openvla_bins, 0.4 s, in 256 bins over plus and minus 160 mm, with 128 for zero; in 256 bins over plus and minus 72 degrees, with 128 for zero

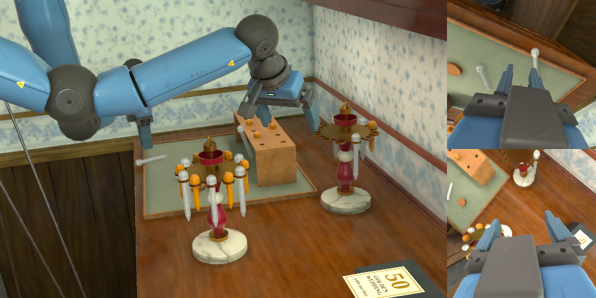R 132 -56 1049, 35 59 73, 86 11 -50, 94. L -238 -18 1619, 11 94 31, -34 -26 91, 36. Base. Camera 637, -8 -93 -36

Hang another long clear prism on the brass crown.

128 128 128 128 128 128 255 109 130 138 126 102 126 96 128 128 128
